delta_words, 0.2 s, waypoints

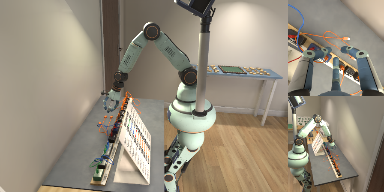R -216 700 1313, -33 94 -9, -5 8 100, 28, tips 0 -22 147, 20 11 147, -19 11 147. Base. Camera 843, 2 41 91, 100 -4 0

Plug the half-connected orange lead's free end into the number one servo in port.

R left 12 down 11 away 2 tipaway 2 cw 6 tipleft 4 close 1t500499500i499500500m500500500 B500500500
